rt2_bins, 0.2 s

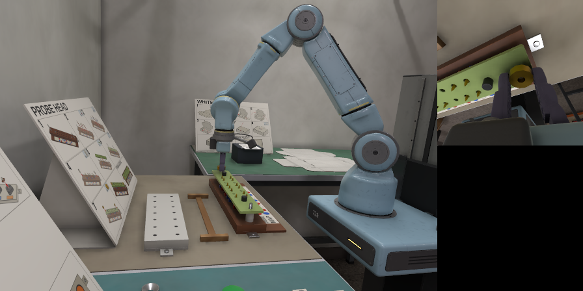R 453 -188 72, -2 0 -100, -23 -97 1, 26. Base. Camera 680 713 306, -22 -96 -17, -97 22 7

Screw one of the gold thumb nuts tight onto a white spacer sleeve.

0 132 126 128 127 128 38 254 128 128 128
